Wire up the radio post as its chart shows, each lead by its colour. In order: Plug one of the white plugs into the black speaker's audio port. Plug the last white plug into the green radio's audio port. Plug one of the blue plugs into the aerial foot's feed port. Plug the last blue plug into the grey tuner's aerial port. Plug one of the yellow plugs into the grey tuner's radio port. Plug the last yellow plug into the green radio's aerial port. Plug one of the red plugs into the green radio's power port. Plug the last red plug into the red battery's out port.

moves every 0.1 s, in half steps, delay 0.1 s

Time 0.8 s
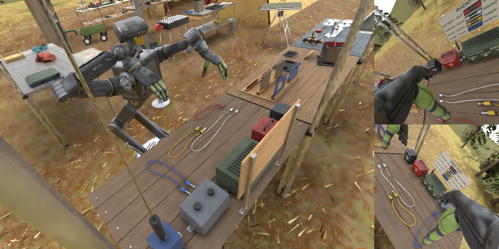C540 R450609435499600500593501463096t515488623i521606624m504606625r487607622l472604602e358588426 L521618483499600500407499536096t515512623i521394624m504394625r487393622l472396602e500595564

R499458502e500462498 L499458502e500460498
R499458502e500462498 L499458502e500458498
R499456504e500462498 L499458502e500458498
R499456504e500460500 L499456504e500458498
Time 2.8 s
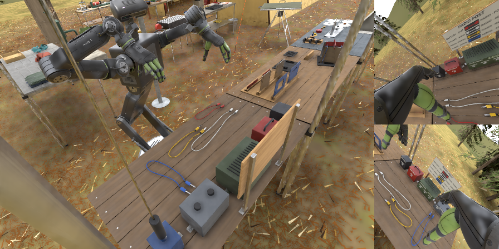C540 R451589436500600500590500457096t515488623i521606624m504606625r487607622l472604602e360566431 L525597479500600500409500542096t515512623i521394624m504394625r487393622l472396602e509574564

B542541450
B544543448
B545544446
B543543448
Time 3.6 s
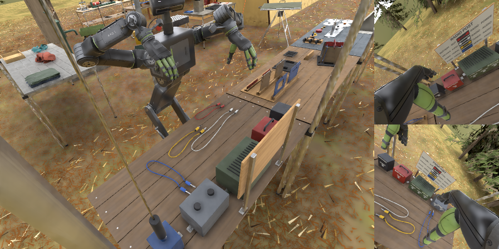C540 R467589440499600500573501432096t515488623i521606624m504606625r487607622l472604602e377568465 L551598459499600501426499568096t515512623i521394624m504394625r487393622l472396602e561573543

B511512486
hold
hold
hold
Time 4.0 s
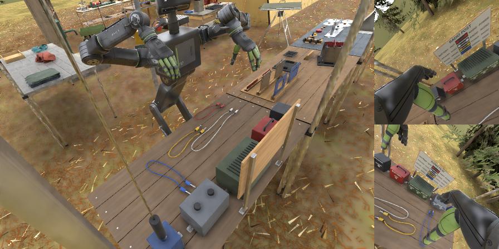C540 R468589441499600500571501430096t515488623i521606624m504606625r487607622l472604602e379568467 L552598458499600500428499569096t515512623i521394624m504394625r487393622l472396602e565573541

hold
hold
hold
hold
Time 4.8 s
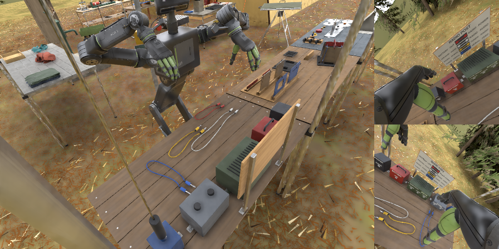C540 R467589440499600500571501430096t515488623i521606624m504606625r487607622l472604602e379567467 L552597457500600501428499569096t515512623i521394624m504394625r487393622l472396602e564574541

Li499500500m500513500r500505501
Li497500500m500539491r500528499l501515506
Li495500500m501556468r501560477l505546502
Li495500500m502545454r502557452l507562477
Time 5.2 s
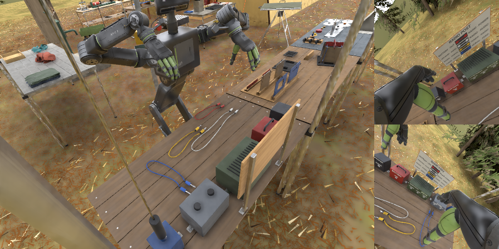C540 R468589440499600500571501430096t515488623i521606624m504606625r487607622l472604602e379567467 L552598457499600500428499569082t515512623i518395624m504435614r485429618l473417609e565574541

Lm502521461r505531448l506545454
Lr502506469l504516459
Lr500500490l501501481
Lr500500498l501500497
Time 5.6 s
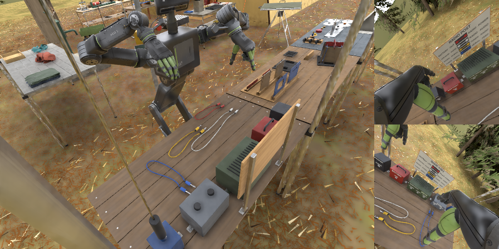C540 R467589440499600500571501430096t515488623i521606624m504606625r487607622l472604602e379567467 L552598457500600501428499569072t515512623i515395624m506456575r490459567l478461563e565574541

L501500504500502500500t500494502i500512502r500500499l500500497
L500508510498510500500t500488501i500517498
L498520517497520503500t500489501i500515496
L498536527497534505500t500490499i500513486
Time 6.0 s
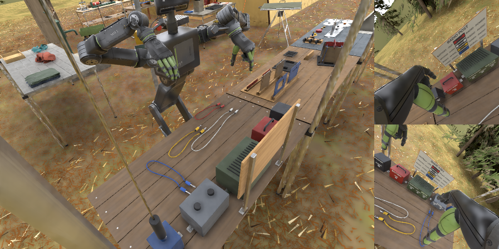C540 R467589440499600500571501430096t515488623i521606624m504606625r487607622l472604602e379567467 L552599458499600500432500573055t515503625i515410624m506456575r490460566l478461560e566575542

L498548533496548507500t500491494i501512485
L498554535496552507500t500489488i502510489
L498556535496554507500t500489484i501510496
L497556536496554509500t500489487i501511499
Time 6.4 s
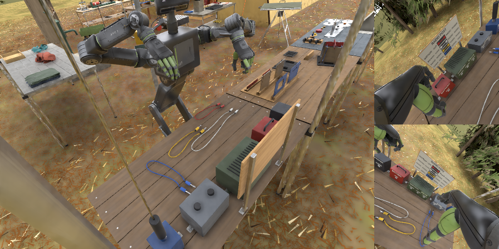C540 R468589440499600500571501430096t515488623i521606624m504606625r487607622l472604602e379567467 L551612465493600498467500594031t516488613i517426608m506456575r490460566l478461560e579589554

L497556536498554509500t501488493i501505500
L496556534500554508500t502490498i501505500e520552538
L496554534500554510500t501494500i500501500
L497556536500554510500t500496498i501509496m500500498r500500498l501500499
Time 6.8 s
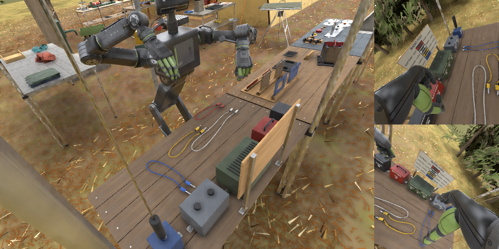C540 R467589440499600500571501430096t515488623i521606624m504606625r487607622l472604602e379567467 L550623472487599501502499600016t517476607i518434608m506456575r490460566l478461560e583599561

L497556536500554508500t500501500i500501500m500500499r499500500l501500500
L498556533502554508500t500498500
L496556534504554507500t500497501m500500501r500500501
L494556534506554507500t500492498i501507497m500500499r500500499l500500499
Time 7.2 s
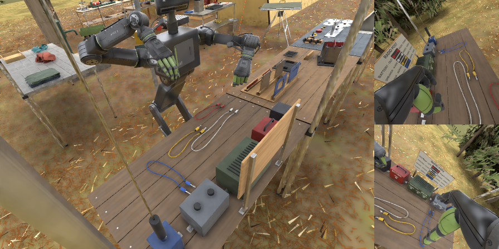C540 R468589440499600500571501430096t515488623i521606624m504606625r487607622l472604602e379567467 L549638480482598510546500589012t517473606i518435608m506457574r490460566l479461560e584613566

L494556534506556507500t502484493i503516492m500500497r500500497l500500497
L497556536506556507500t501500500i500498500m500500501r500500501l500499500
L497556536505554505500r500500501l500500501
L495558536505554505500t499508504i498490505
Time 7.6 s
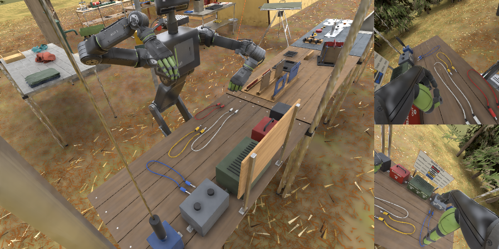C540 R467589440499600500571501430096t515488623i521606624m504606625r487607622l472604602e379568467 L548651488483596521578500562005t518467605i518439606m507457574r490460566l479461559e581620563

L494556534507554504500i499497502
L494556534509554502500e480514468
L494556534509554502500e479510466
L496556534509554502500e477512466
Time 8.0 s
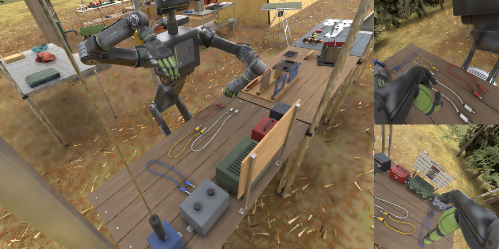C540 R467589440499600500571501430096t515488623i521606624m504606625r487607622l472604602e379567467 L547662495490595531595500530009t517470607i517435608m507457574r490460566l478461559e578623558

L495556536508556500500e475514467
L495556536508556500500e479500466
L495558536508554500500e484488469
L495562536508554498500e484484467
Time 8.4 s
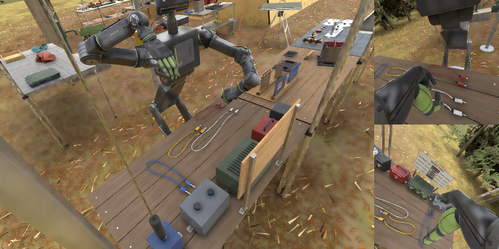C540 R467589440499600500571501430096t515488623i521606624m504606625r487607622l472604602e379567467 L547675502504592539599500489009t517470607i517435608m507457574r490460566l478461559e573625551

L494566534507554496500e477496466
L495572528507552496500e467516465
L495574522507548496500e459528467
L497556511505538497500
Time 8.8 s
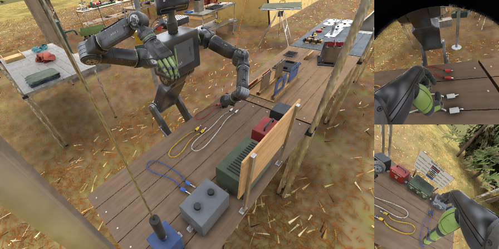C540 R467589440499600500571501430096t515488623i521606624m504606625r487607622l472604602e379567467 L546692509524589539585500447009t517470607i517435608m507457574r490460566l478461559e566627543

L499530504501524498500
L500512502500512500500
hold
hold
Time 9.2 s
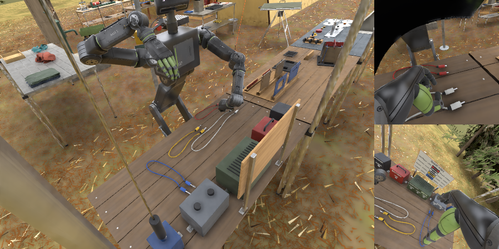C540 R467589440499600500571501430096t515488623i521606624m504606625r487607622l472604602e379567467 L546697509529588537578500437009t517470607i517435608m507457574r490460566l478461559e563629540

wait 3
L499498504
L500496506
hold
hold
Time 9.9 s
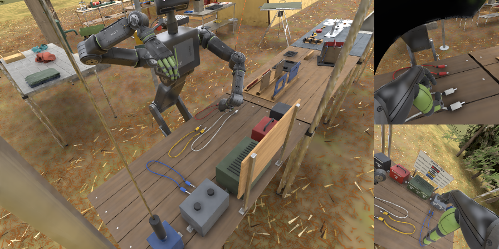C540 R467589440499600500571501430096t515488623i521606624m504606625r487607622l472604602e379567467 L546696510529588537578500437009t517470607i517435608m507457574r490460566l478461559e563629541

L500500502t500499500i500502500
L506512507t500497499i500503499m500500499
L511524512t501493497i501506497m500500497r500500498l501499498
L516530515t500498499i500503499m499500500r501500500l501500500
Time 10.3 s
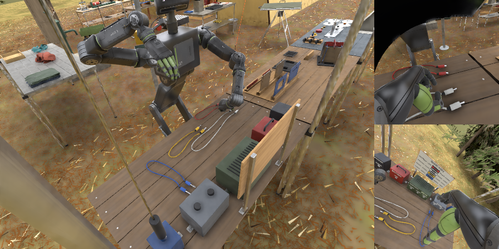C540 R467589440499600500571501430096t515488623i521606624m504606625r487607622l472604602e379567467 L547698510529588537578500437008t517469606i518437608m507457574r490460566l478461559e563629541

L514528513500500498500t501495498i501505498m500500498r500500498l500500499
L508526508t500503502i500498502m500500502r500500501l500500501
L503524503l500500501
L499520502
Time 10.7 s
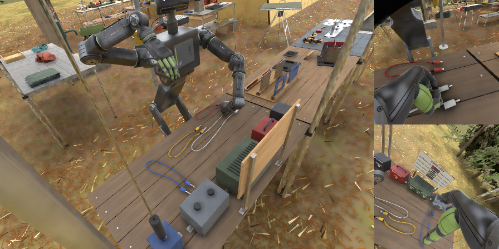C540 R468589440499600500571501430096t515488623i521606624m504606625r487607622l472604602e379567467 L550704512530588537578500437001t518465605i519441606m506457572r490460565l479461558e562632542

L500512502
hold
L501504504i499499500
Lt499501500
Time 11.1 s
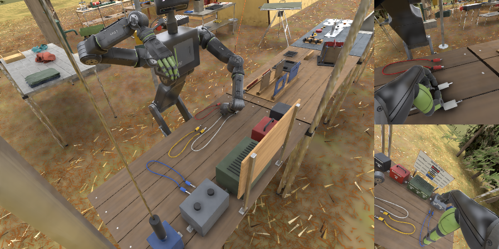C540 R467589440499600500571501430096t515488623i521606624m504606625r487607622l472604602e379567467 L549707512530588536578499437005t518468606i519439608m506457574r490460566l479461559e561634542

hold
Lt499496500i500504501
hold
hold
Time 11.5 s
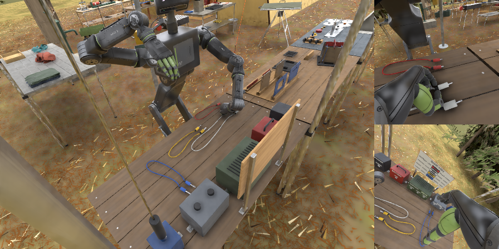C540 R467589440499600500571501430096t515488623i521606624m504606625r487607622l472604602e379567467 L549707512530588536578499437003t518467606i518440607m506457574r490460566l479461559e561634542

Lt499497500i500504500
Li500504500
Li500504500
Lt500498498i501504498m500500499l500500499
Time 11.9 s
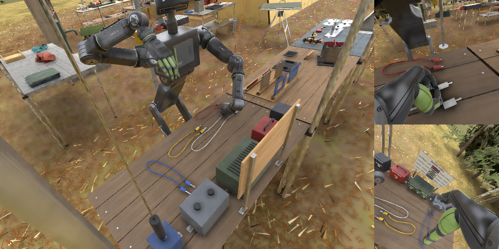C540 R467589440499600500571501430096t515488623i521606624m504606625r487607622l472604602e379567467 L549707512530588536578500437000t518464606i518443608m506457574r490460566l479461559e561634542

Lt501493496i502508496m500500497r500500497l500500497
Lt501489494i502511494l501500497
L501496504m500500497r500500497
L501484504i502509495m500500497r500500497l501499498
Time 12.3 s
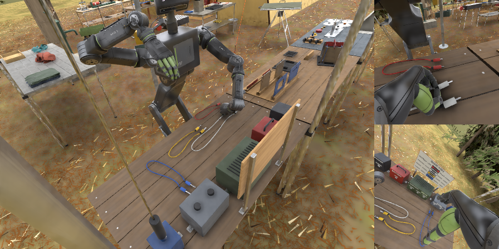C540 R467589440499600500571501430096t515488623i521606624m504606625r487607622l472604602e379567467 L549707512530588536578500437000t519463605i519446606m506457572r490460563l479461557e561634542

L500462502t500492496i501508496m500500497l501499498
L499444502t500495498i501505498m500500497r500500497l500500498e523466502
L499430502t500496499i500504499m500500497r500500497l500500498e527456502
L501424504m500500497l500500498e527446502
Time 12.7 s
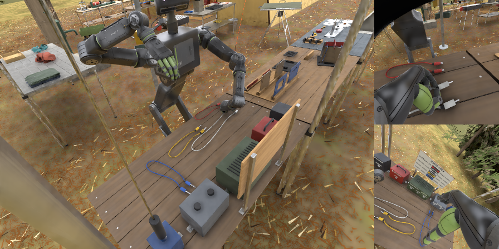C540 R468589440499600500571501430096t515488623i521606624m504606625r487607622l472604602e379567467 L549700512530588536578499437000t518463605i519446607m506457568r490460560l479460555e564630543

L501438504t500495498i501506498m500500497r500499497l500499498e518458500
L501464504i501506497m500500497e508478500
L499484502m500499498l500499499
Lr499499499l500499499
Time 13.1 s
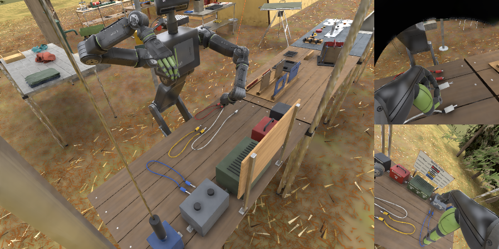C540 R467589440499600500571501430096t515488623i521606624m504606625r487607622l472604602e379567467 L550687512530588536578499437000t518463606i519446608m507456564r490459557l479459552e569621543

Lm500499499
Lr500498499
L501498504 B501500500
B508500500
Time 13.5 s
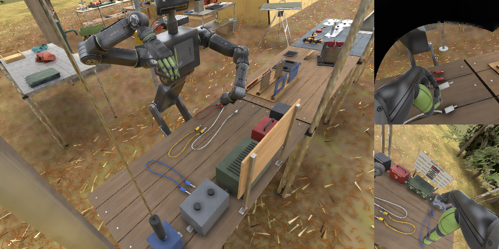C540 R467589440499600500571501430096t515488623i521606624m504606625r487607622l472604602e380567467 L550687512530588536578500437000t518463606i519446608m507455563r490457556l478458551e569621543

L500498502 B521500501
B530500502
B530500502
B520500501
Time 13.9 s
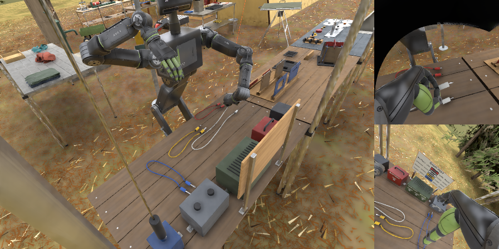C540 R476589432499600500572501430096t515488623i521606624m504606625r487607622l472604602e388567459 L558687505530588537578500438000t518463606i519446608m507455563r490457556l478458551e577621536

hold
hold
hold
hold
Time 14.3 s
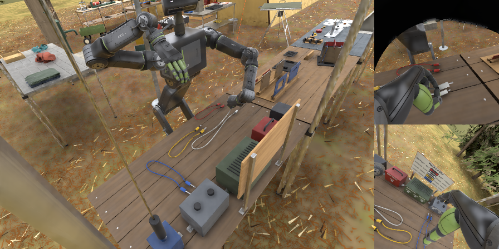C540 R477588432500600500572500430096t515488623i521606624m504606625r487607622l472604602e388568458 L558687504530588536578499438000t518463606i519446608m507455563r490457556l478458551e579621535

hold
hold
hold
hold
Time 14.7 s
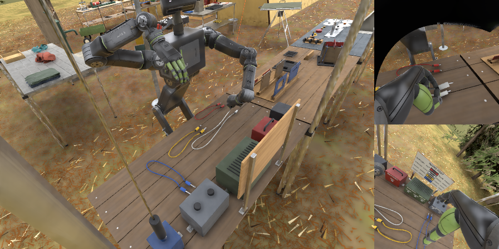C540 R478589431499600501572501430096t515488623i521606624m504606625r487607622l472604602e389567458 L559687504529588537578500438000t518463606i519446608m507455563r490457556l478458551e578621535

hold
hold
hold
hold
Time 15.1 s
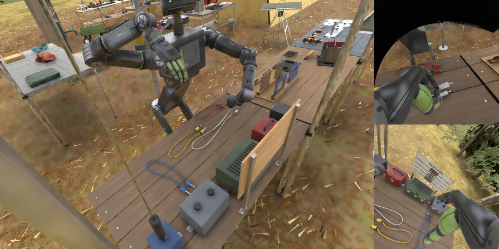C540 R477589432499600500572501430096t515488623i521606624m504606625r487607622l472604602e389567458 L559687504530588537578499438000t518463606i519446608m507455563r490457556l478458551e578621535

L506500500500508500500
L509498502498518499500
L515496502495532495500e500474490
L521496503495544495500e499464486
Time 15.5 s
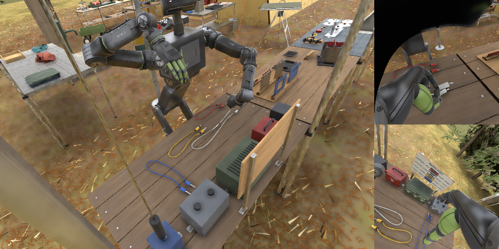C540 R477589431499600500572501430096t515488623i521606624m504606625r487607622l472604602e389567458 L560687504534588533572498431000t518463606i519446608m507455563r490457556l478458551e578620535

L525498502493550496500e500470490
L527498502493550498500e504478499
L529498501493550498500e507482502
L529498501493550498500e510478506
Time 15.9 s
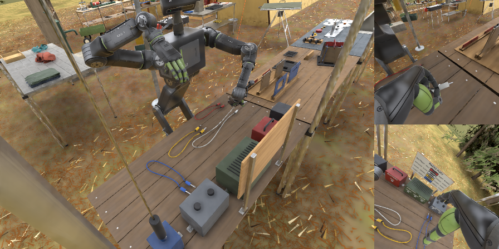C540 R477589432499600500572501430096t515488623i521606624m504606625r487607622l472604602e389567458 L566687503545588513541493409000t518463606i519446608m507455563r490457556l478458551e578614533

L528496503491550498500
L525496502492550500500
L527496502492550500500
L527498502492550502500
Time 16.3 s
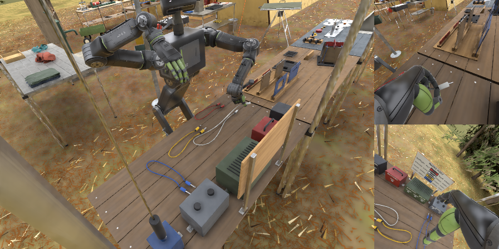C540 R477589432499600500572501430096t515488623i521606624m504606625r487607622l472604602e389567458 L573687501545588487499486401000t518463606i519446608m507455563r490457556l478458551e583608537

R500498502 L527498502492550502500
L529500501492550502500
L534506496493550504500
L538516488495548503500
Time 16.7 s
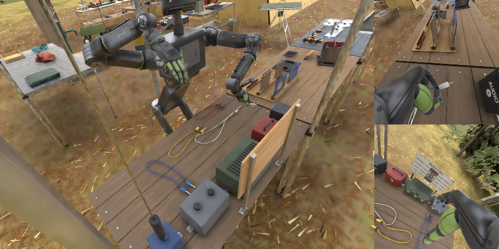C540 R477589431499600500572501430096t515488623i521606624m504606625r487607622l472604602e389567458 L580687500534588466462480410000t518463606i519446608m507455563r490457556l478458551e588603544

L540528480495548503500
L539536474493546504500t500494497r499500500
L530532478495536503500t501493496i502507496
L517520487497524503500t501491496i502508495
